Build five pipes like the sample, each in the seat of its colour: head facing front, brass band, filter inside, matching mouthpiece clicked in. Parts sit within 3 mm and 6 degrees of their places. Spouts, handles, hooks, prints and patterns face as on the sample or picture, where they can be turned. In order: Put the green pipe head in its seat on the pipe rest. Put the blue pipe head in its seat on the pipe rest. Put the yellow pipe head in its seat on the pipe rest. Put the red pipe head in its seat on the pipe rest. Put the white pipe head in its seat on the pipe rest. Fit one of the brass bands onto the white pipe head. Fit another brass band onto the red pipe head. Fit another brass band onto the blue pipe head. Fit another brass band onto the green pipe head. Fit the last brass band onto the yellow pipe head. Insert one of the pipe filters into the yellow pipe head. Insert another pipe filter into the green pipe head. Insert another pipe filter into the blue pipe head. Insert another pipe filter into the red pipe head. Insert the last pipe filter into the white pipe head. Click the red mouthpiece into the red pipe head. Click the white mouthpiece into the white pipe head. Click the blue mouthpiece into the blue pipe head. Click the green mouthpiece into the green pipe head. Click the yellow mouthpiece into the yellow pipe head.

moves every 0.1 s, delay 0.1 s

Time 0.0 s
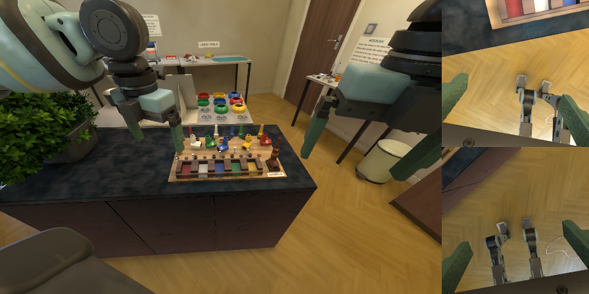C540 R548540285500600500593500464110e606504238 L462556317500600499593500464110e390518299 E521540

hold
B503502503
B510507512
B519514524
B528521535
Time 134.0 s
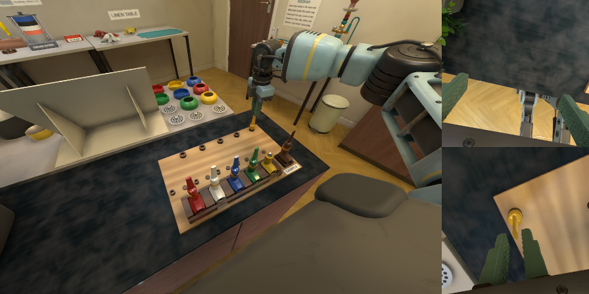C548 R535588376500600500531500405017e589528322 L405553256500600499587500549110e373515189 E471548

hold
hold
R500503500500499500500
R500508499500497500500
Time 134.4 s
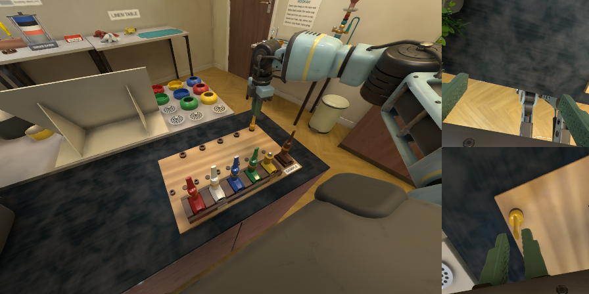C548 R535589377500600500531500405017e589529322 L405553256500600499587500549110e373515189 E471548

R500515500
R500521500
R500523500
R500522499
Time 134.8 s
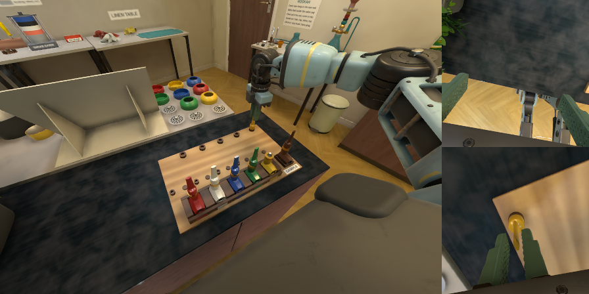C548 R535597377500600500533500406017e589532322 L405553256500600499587500549110e373515189 E471548

R500517500501500500500
R500512500
R500506500
hold
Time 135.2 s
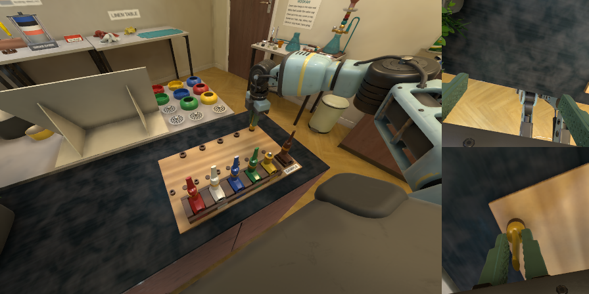C548 R535603377500600501533501406017e589534322 L405553256500600499587500549110e373515189 E471548

hold
hold
R500500500500500500483
hold
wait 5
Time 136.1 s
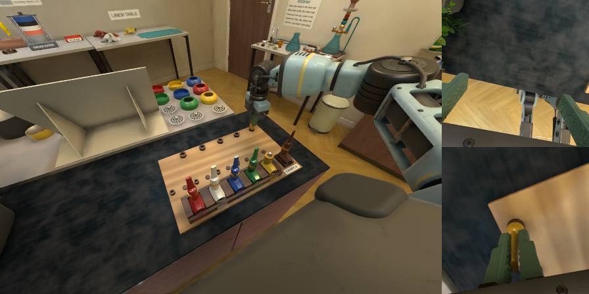C548 R535603377500600501533501406006e589534322 L405553256500600499587500549110e373515189 E471548

hold
R500493500
R500480500
R501472491500499500500
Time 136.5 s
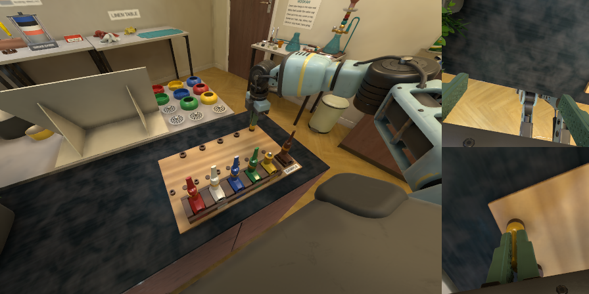C548 R535600377500600501533501406006e589533322 L405553256500600499587500549110e373515189 E471548

R502473474500498500500
R502477462500497500500
R503479457499497500500e526490487 Le500500500
R503481455499497500500e524491487
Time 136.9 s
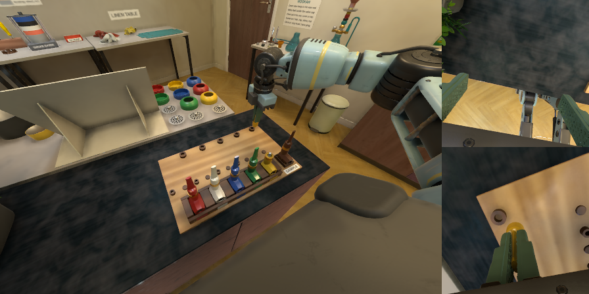C548 R536589365500600502537501407006e599528317 L405553256501600499587500549110e373515189 E471548

R503482454499496500500e522493487
R503482453499496500500
R503483452499497500500
R503484453499497500500
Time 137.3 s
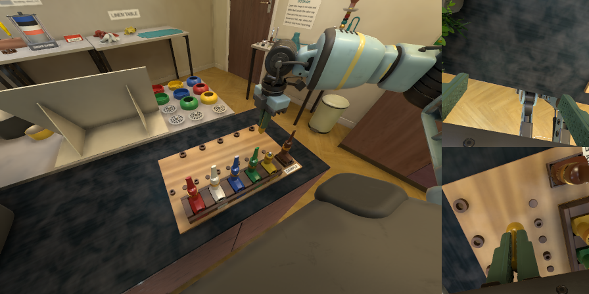C548 R538581344500600501542501409006e609526312 L405552256501600499587500549110e373515189 E471548

R503485453499496500500
R503489457499496500500
R502494465499497500500
R501498477
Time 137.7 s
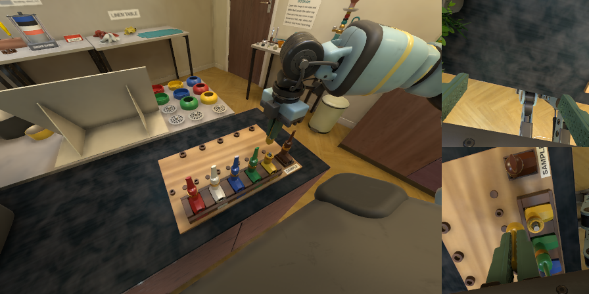C548 R539576325500600501547501411006e614526308 L405552256501600499587500549110e373515189 E471548

R500499490
R500500498
hold
hold
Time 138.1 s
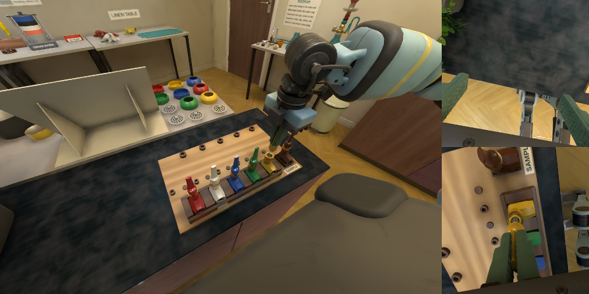C548 R539575321500600500547500412006e615526307 L405552256500600499587500549110e373515189 E471548

R500504500500501500500
R499508500500502500500
R499508500
R500508500
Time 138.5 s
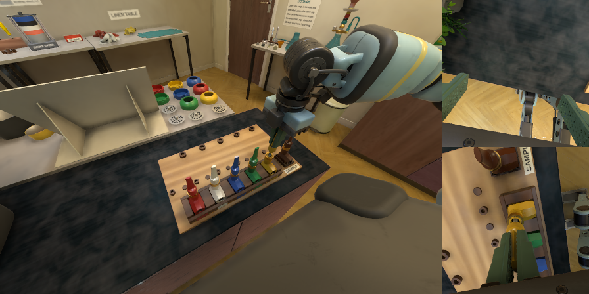C548 R539578321500600500545500411006e615527308 L405552256500600499587500549110e373515189 E471548

R500511500e500501500
R500514500
R500515500
R500515500
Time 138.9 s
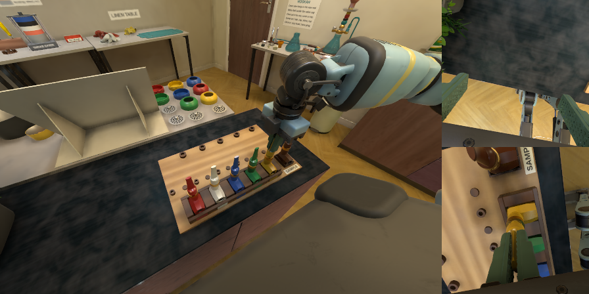C548 R539584321500600500546500411006e615529308 L405553256500600499587500549110e373515189 E471548

R500513500
R501515500
R501516500
hold
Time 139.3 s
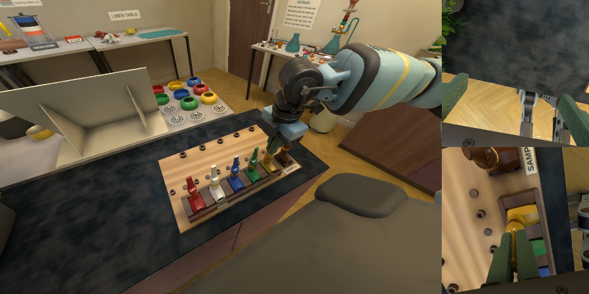C548 R539585322500600501546501411006e615529309 L405553256500600499587500549110e373515190 E471548

hold
R501508500
R501502500
R500501500
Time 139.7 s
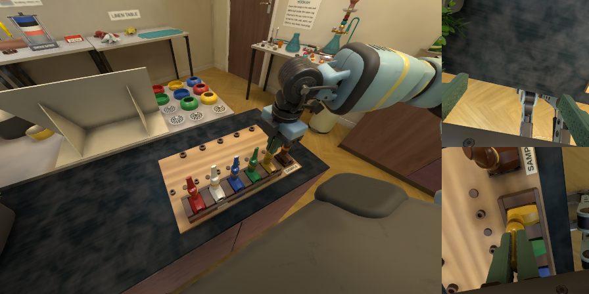C548 R539584321500600500546500411006e615529308 L405553256501600499587500549110e373515189 E471548

hold
hold
hold
R500501500500500500539
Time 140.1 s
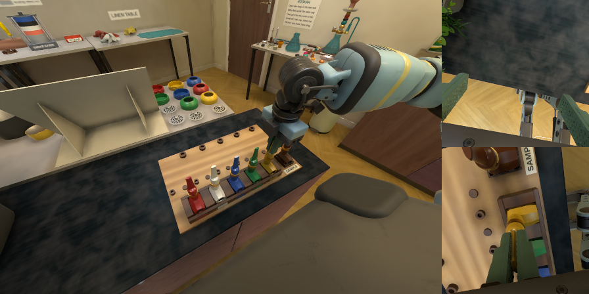C548 R539584321500600500546500411006e615529308 L405553256500600499587500549110e373515189 E471548

hold
hold
hold
hold
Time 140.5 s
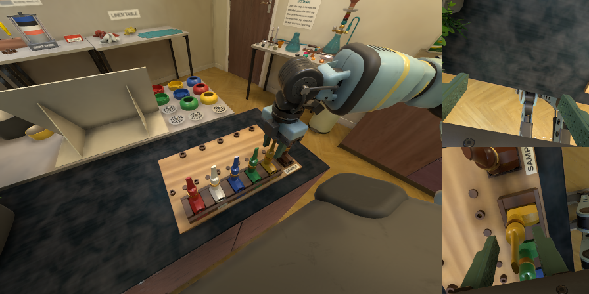C548 R539585321500600500546500411045e615529308 L405553256500600499587500549110e373515189 E471548

hold
R500498500
R500488500
R500477500e501489498
R500467500
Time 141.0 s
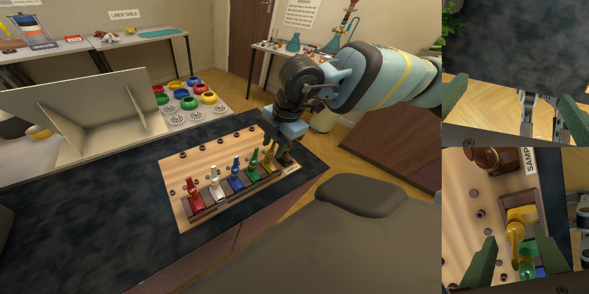C548 R539581321500600500545500411045e615527307 L405553256500600499587500549110e373515189 E471548

R500461503
R503462512
R506466522
R508470528
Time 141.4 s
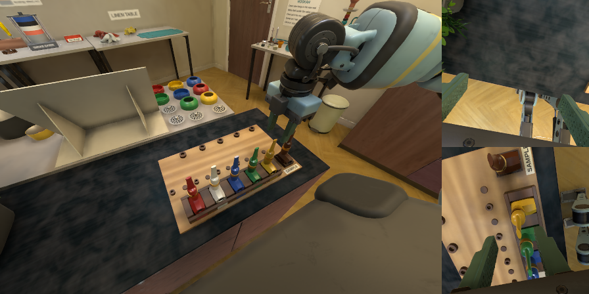C548 R540565325500600501546501411045e614523307 L405553256500600499587500549110e373515189 E471548

R509474529
R508480526
R506487520
R503494511
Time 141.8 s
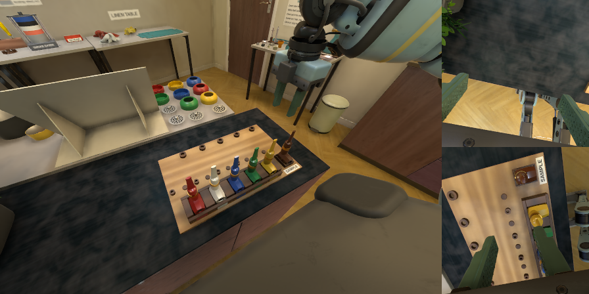C548 R543555336500600500546500411045e612521308 L405553256500600499587500549110e373515189 E471548

hold
hold
hold
hold
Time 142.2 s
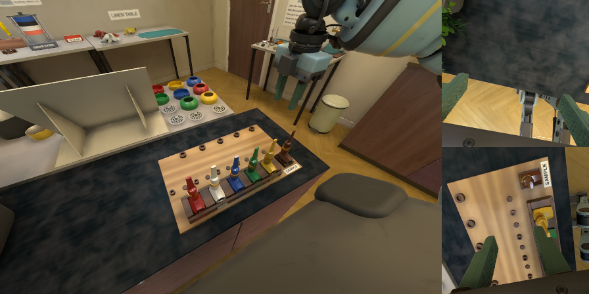C548 R544554338500600500546500411045e612520308 L405553256500600499587500549110e373515189 E471548

hold
hold
hold
hold
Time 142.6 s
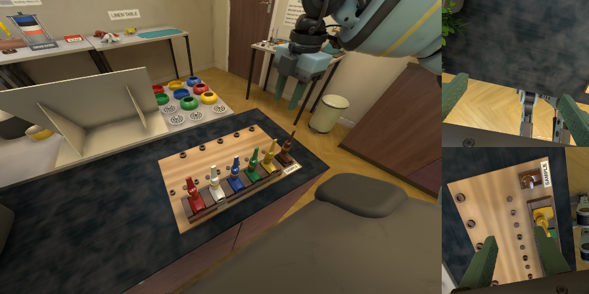C548 R544554338500600501546500411045e612520308 L405553256500600499587500549110e373515189 E471548

hold
hold
hold
hold
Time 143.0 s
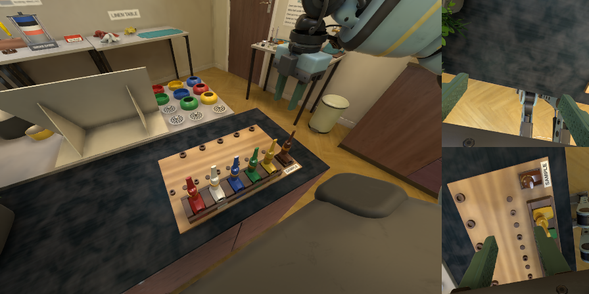C548 R544554338500600501546500411045e612520308 L405553256500600499587500549110e373515189 E471548

done
